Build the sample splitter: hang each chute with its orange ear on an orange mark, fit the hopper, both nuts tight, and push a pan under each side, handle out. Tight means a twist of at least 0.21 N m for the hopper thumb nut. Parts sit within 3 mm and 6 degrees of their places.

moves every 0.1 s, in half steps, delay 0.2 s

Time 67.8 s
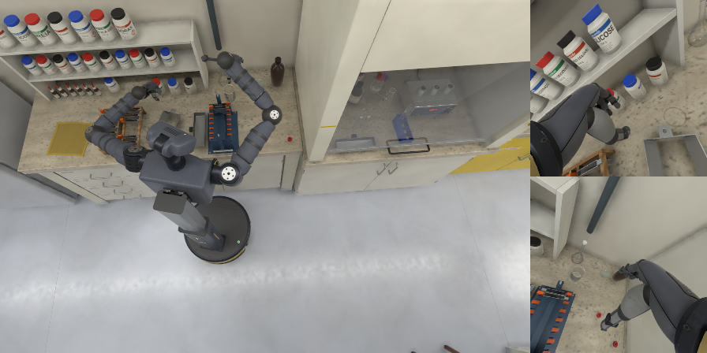C570 R458805502500600500518500598096t515488623i521606624m504606625r487607622l472604602e508794431 L334879521506599509508508401027t515482624i515424626m507456575r490460566l479461560e282837430

L416512431495434502500
L420512420494434501500
L422512410494432501500
L423514403493432499500
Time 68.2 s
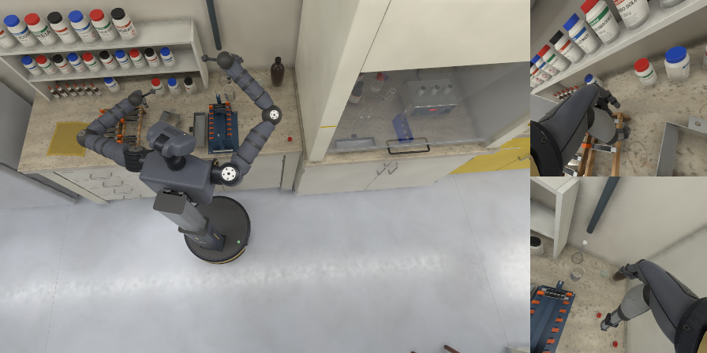C570 R458805502500600500518500598096t515488623i521606624m504606625r487607622l472604602e508794431 L315882508501600508554506416027t515482624i515424626m507456575r490460566l479461560e277832422

L425514398493434499500
L425514394493434499500
L427514393495434498500
L430512400495436498500
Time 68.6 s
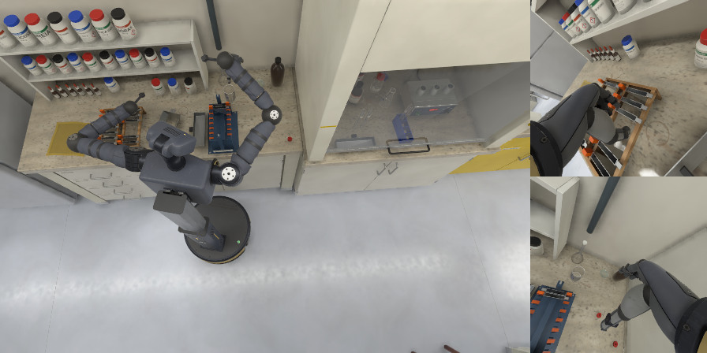C570 R458805502500600500518500598096t515488623i521606624m504606625r487607622l472604602e508794431 L301884490499600505584504446027t515482624i515424626m507456575r490460566l479461560e272824412

L435510411494440496500
L444510431494452496500
L457510454497464497500
L474514477497478499500
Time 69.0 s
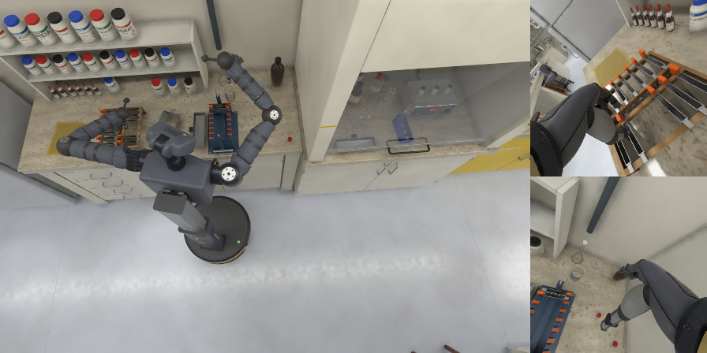C570 R458805502500600500518500598096t515488623i521606624m504606625r487607622l472604602e508794431 L284886467499600501600501494027t515482624i515424626m507456575r490460566l479461560e269813402

L489516490497490499500
hold
L500504500
hold
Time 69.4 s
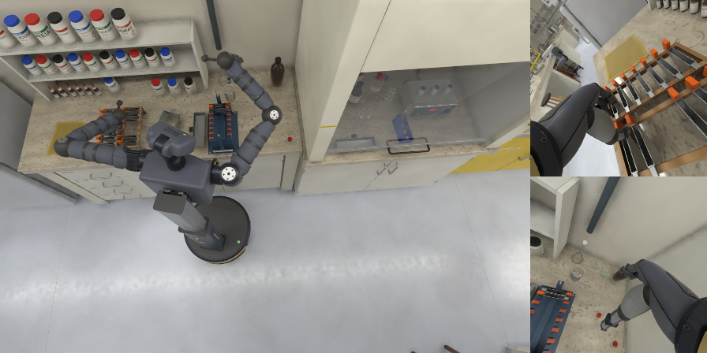C570 R458805502500600500518500598096t515488623i521606624m504606625r487607622l472604602e508794431 L279889463500600500600500508027t515482624i515424626m507456575r490460566l479461560e269810399

hold
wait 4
L500508500t500496501i500505500
L500518500i500506500
L500532500t500495500i500506500
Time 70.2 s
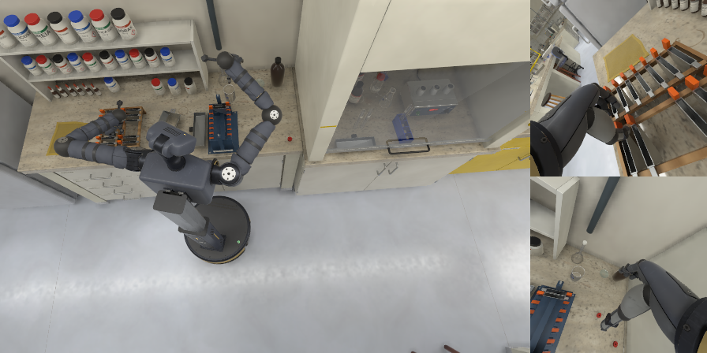C570 R458805502500600500518500598096t515488623i521606624m504606625r487607622l472604602e508794431 L279889463500600500600500507027t515482624i515425626m507456575r490460566l479461560e269810400

L500538500t500494500i500506500
L500534500t500494500i500506500
L500524500501498502500t500495500i501506500
L502514499t500495500i501507500
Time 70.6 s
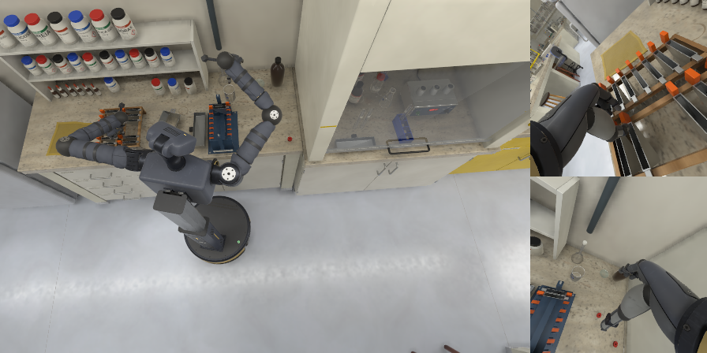C570 R458805502500600500518500598096t515488623i521606624m504606625r487607622l472604602e508794431 L279896463500600499600500507016t515476625i515432626m507456575r490460566l479461560e269813402

Lt500495500i501506500
Lt500495500
Lt500496498i500505498m500500499
Lt500493497i501509497m500500497r500500497l500500497
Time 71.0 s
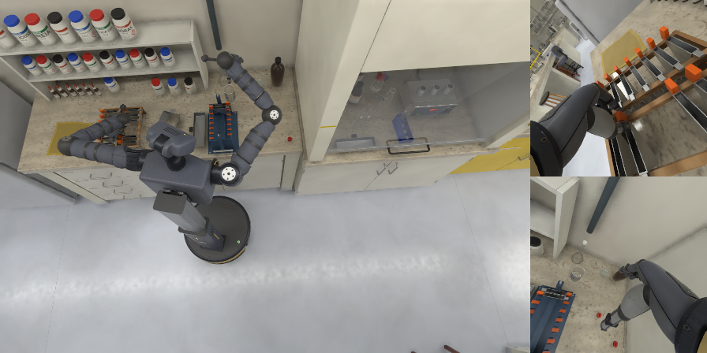C570 R458805502500600500518500598096t515488623i521606624m504606625r487607622l472604602e508794431 L279899463499600500600501508009t515471625i516438626m507456575r490460566l479461560e269815403

Ll501500497
Lt500491498m500500497r500500497
Li501508498m500500497r500500497l501499498
Lm500500497l500500498
Lm500500497r500500497l500500498
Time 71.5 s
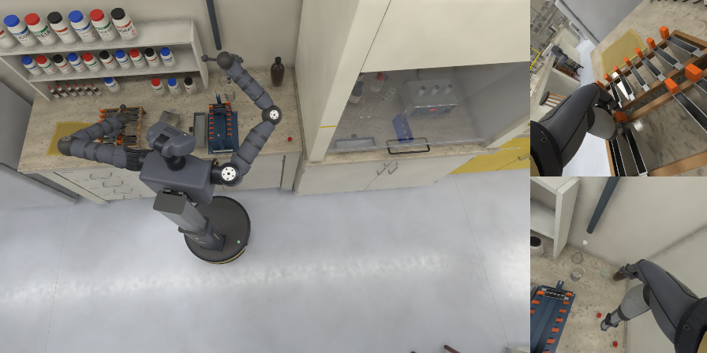C570 R458805502500600500518500598096t515488623i521606624m504606625r487607622l472604602e508794431 L279899463500600500600500508009t515471624i516439626m507456572r490460563l479461557e269815403

L500498500m500500497l500500498
L500488500
L500474500t501491498m500500497r500499498l500499498
L500452500
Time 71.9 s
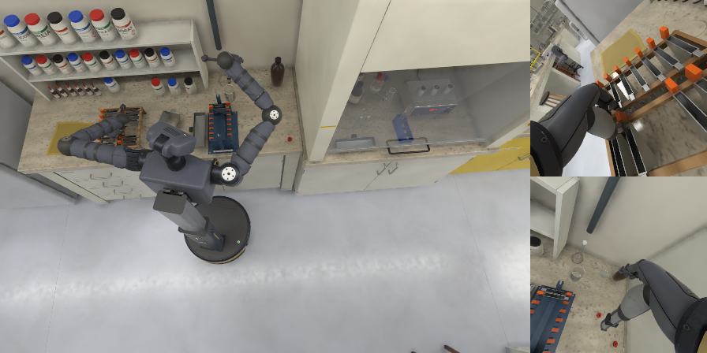C570 R458805502500600500518500598096t515488623i521606624m504606625r487607622l472604602e508794431 L279899463500600500600501508008t515471624i515439626m507456568r490460560l479460554e269815403

L499434498
L499422498r499498499l500499500
L502420499500502500500
L508418503500506500500
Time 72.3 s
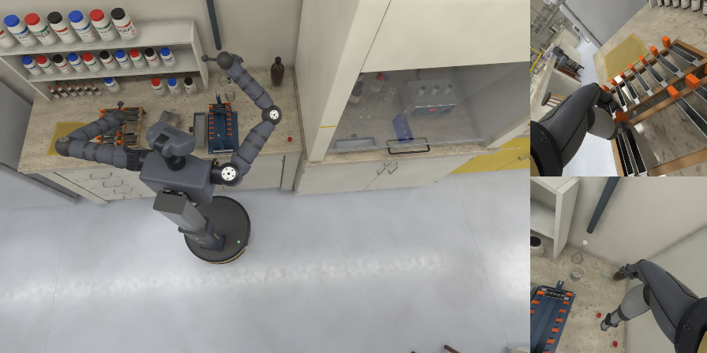C570 R458805502500600500518500598096t515488623i521606624m504606625r487607622l472604602e508794431 L279890463499600500600501508009t515471624i515439626m507456565r490459558l478459552e269811400

L518422511499512498500e499498487
L543442537499526498500
L569466565500542500500
L589484593500556500500
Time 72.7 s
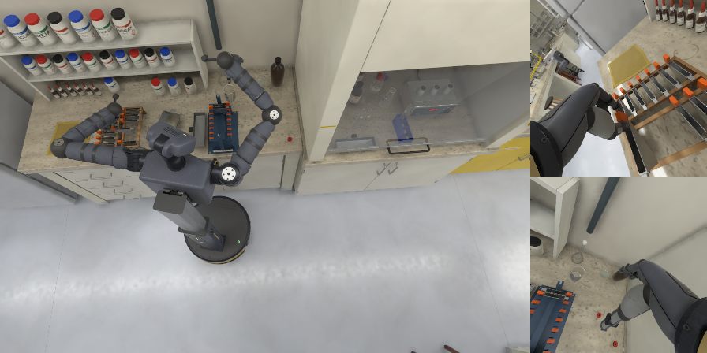C570 R458805502500600500518500598096t515488623i521606624m504606625r487607622l472604602e508794431 L281872464500600500600500504008t515471624i515439626m507456565r490457557l478459552e269807396

L599488611500564500500
L602488618500566500500
L604488617502566499500
L604488613502568499500
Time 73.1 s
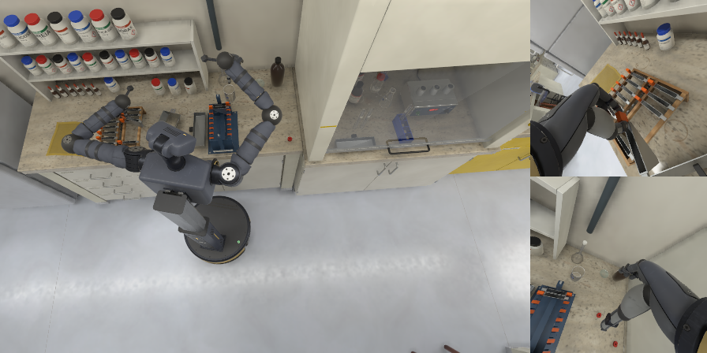C570 R458805502500600500518500598096t515488623i521606624m504606625r487607622l472604602e508794431 L298867482500600500594500466008t515471624i515439626m507456565r490457557l478459552e271821411

L606488607503568501500e553538581
L607488599503568501500e554524574
L609488589502566499500e555518567
L611490575502566499500e553514559
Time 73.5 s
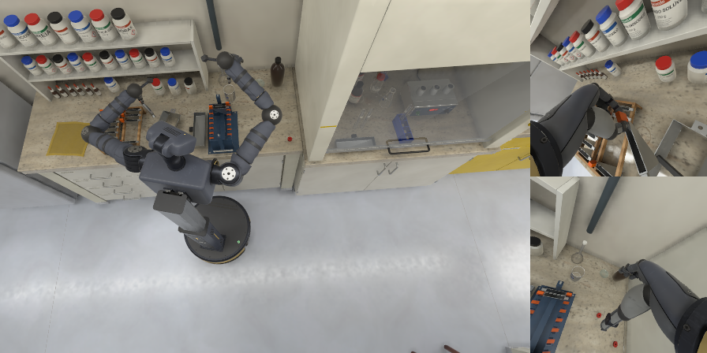C570 R458805502500600500518500598096t515488623i521606624m504606625r487607622l472604602e508794431 L317865503500600499571500430008t515471624i515439626m507456565r490457557l478459552e282834431

L616490561504568498500
L619490544502568499500
L621488528501566497500
L626488511501566497500
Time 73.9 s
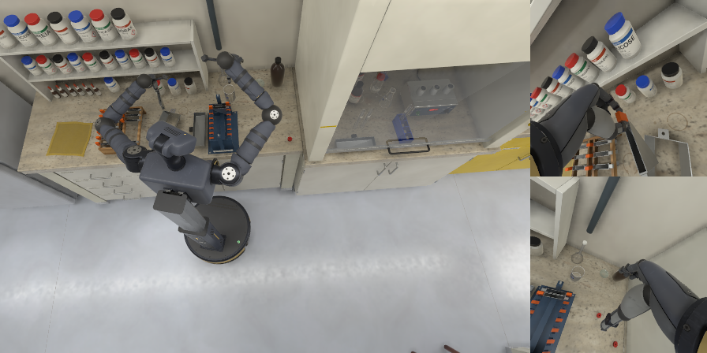C570 R458805502500600500518500598096t515488623i521606624m504606625r487607622l472604602e508794431 L341862521499600500530500405008t515471624i515439626m507456565r490457557l478459552e294837445

L628490496502568499500
L632490481502568499500
L635490469500566500500e557498533
L638488456500566500500e561494533
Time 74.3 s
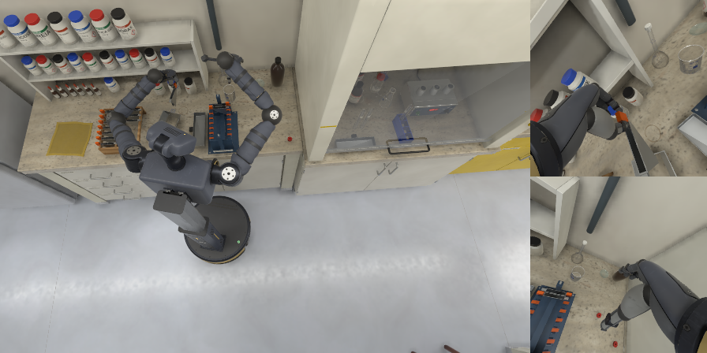C570 R458805502500600500518500598096t515488623i521606624m504606625r487607622l472604602e508794431 L371859526500600501474501403008t515471624i515439626m507456565r490457557l478459552e306838454

L639486448501566497500
L642488440499566498500
L641488438500566500500
L639488439500566500500
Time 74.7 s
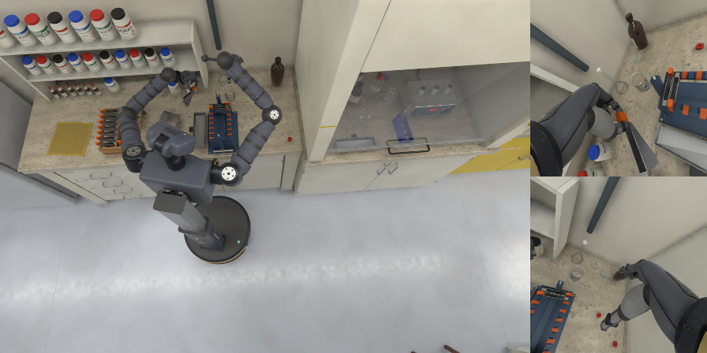C570 R458805502500600500518500598096t515488623i521606624m504606625r487607622l472604602e508794431 L400857518500600501432501427008t515471624i515439626m507456565r490457557l478459552e319838461

L634490441500564500500
L615490454499554498500
L591492467501544497500
L558494482502530499500
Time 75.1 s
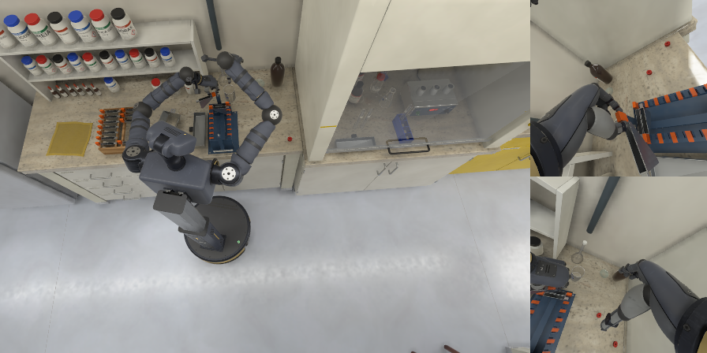C570 R458805502500600500518500598096t515488623i521606624m504606625r487607622l472604602e508794431 L430855505500600500405500468008t515471624i515439626m507456565r490457557l478459552e341837467

L534496493500518500500
hold
L502500499
hold
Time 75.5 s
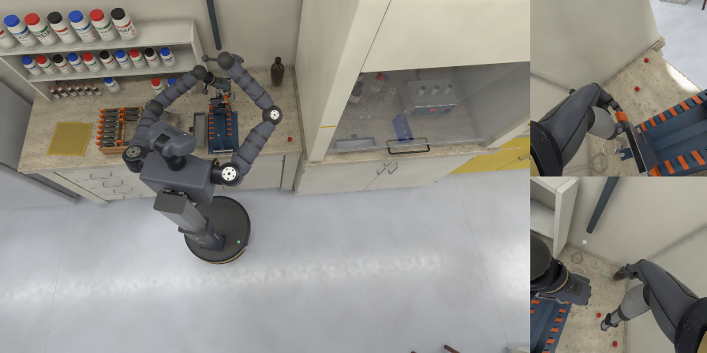C570 R458805502500600500518500598096t515488623i521606624m504606625r487607622l472604602e508794431 L445853501500600501400500491008t515471624i515439626m507456565r490457557l478459552e354835468

hold
hold
hold
hold
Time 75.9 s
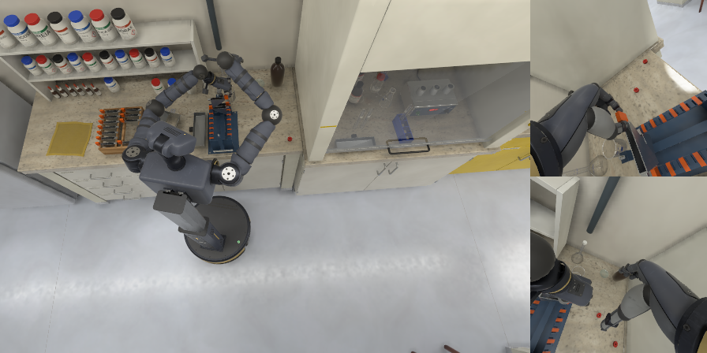C570 R458805502500600500518500598096t515488623i521606624m504606625r487607622l472604602e508794431 L445853501501600500400501492008t515471624i515439626m507456565r490457557l478459552e355835468

hold
hold
L500508500
L499520503
